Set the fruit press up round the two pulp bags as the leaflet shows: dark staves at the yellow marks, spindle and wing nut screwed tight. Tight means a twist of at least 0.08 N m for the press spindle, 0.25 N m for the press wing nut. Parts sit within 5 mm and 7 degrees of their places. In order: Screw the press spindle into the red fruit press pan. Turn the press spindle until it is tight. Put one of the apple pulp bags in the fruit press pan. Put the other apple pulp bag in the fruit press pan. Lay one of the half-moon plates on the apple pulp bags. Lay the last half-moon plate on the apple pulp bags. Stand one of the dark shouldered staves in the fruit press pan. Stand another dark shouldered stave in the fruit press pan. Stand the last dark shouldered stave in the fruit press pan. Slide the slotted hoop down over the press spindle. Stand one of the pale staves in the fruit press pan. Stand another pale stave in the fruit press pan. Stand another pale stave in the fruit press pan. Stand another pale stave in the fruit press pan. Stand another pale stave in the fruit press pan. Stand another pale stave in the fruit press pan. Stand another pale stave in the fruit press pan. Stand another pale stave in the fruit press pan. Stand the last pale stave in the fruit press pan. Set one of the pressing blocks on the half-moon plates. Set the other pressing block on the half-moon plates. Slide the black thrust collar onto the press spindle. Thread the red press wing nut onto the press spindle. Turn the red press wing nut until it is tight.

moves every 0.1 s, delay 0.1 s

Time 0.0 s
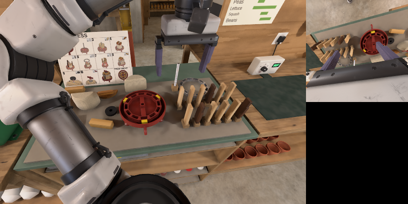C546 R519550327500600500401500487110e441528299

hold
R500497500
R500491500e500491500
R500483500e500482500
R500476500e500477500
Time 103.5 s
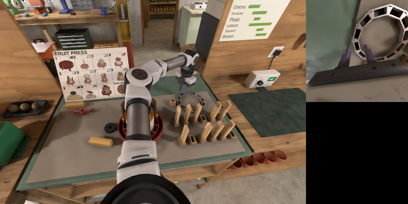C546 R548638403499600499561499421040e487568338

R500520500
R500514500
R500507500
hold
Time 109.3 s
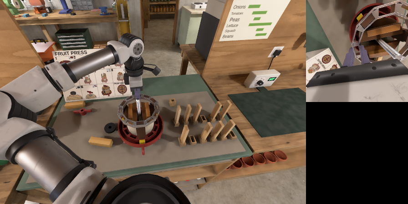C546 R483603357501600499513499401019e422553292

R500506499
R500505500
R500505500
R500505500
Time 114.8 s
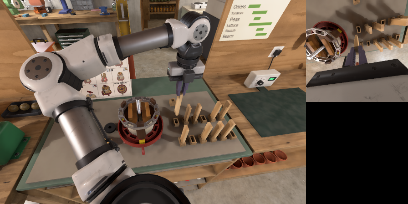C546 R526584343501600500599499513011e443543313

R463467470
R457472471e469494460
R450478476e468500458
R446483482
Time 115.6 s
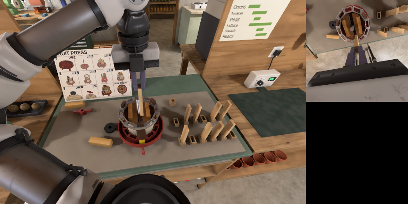C546 R486565329501600500599499513011e421542281

R452507518e492500474
R463513517e493507487
R478516511
R491514505
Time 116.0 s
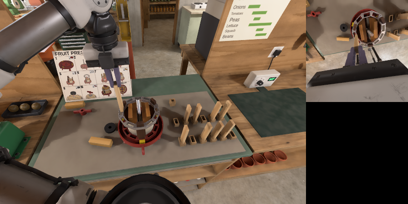C546 R468569336501600499599499513011e417542270

R498509501
hold
hold
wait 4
R500503500
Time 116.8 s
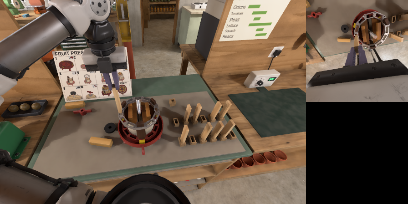C546 R467572337501600500599499513011e416545270

R500507500499500500500
R500511500e500497495
R500516500e501492490
R499527500e498500490
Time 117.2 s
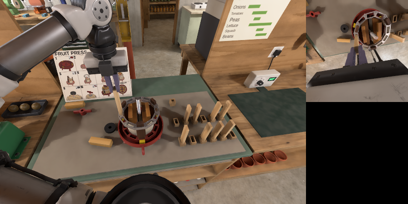C546 R467575337501600499599500513011e415545269

R499538500
R499544500
R499543500
R500534500
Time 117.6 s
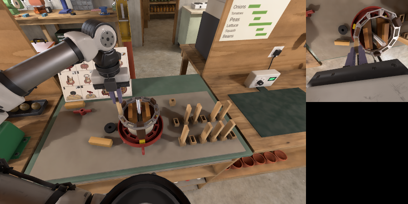C546 R467591336501600499599499513011e414548266

R500524500
R500518500
R499514500
R499508500
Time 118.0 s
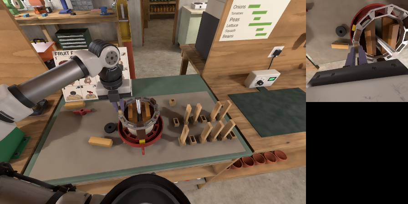C546 R467601337501600499599499513011e412553266

hold
R500500500
hold
R500500500500500501510
R500500500500500500509
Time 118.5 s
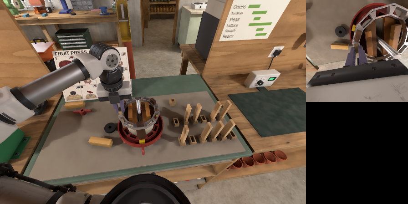C546 R467602337501600499599499513011e412554266

hold
hold
R500498500
R501488500
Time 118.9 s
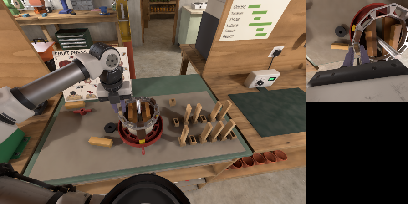C546 R467602337501600499599499513020e412554266

R503475499500500500508
R512463498
R523459495
R537466493
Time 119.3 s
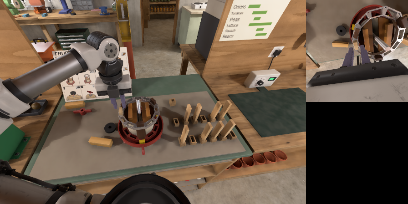C546 R469593336501600499599499513028e413549267

R548479490
R556493489500501500500
R559503489e516493537
R560509488e517503546
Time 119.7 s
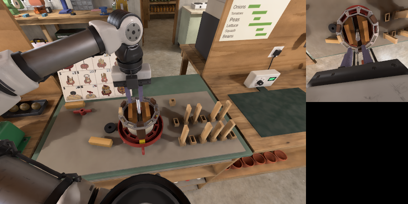C546 R487583332501600499599500513028e420539275

R559513489e520512553
R558516489e526507550
R557519489e530511552
R554525489e533510548
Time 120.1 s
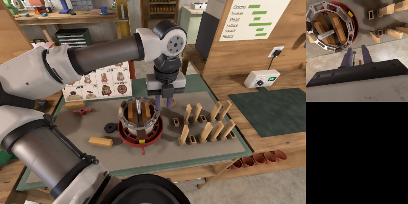C546 R509587328500600499599500512028e429541295

R549531490e533506540
R536537493e526515533
R522541496501500499500e517528527
R510541499e507528517
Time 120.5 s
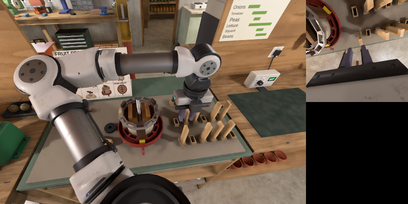C546 R531598323500600499599500512028e442545313

R503535500500500500472e501519509
R500520500
R500507500
hold
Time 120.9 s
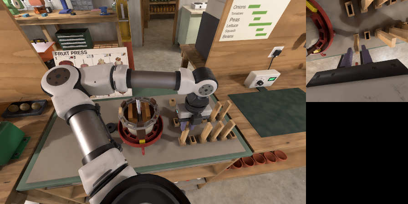C546 R535614322500600499599500513028e444554318

hold
hold
hold
hold
R500485500
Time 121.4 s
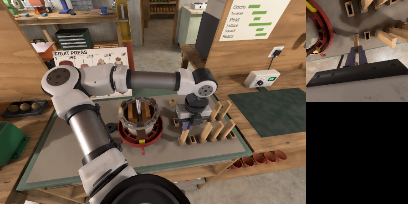C546 R535614322500600499599500512011e444554318

R499468500
R497452499
R493444499500499500500
R486441500e491482484
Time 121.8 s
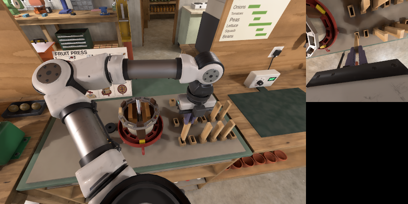C546 R534603323500600499599500513011e444549316

R477443501500497500500e486486480
R465450502500493500500
R456457503500489500500
R449465504499484500500
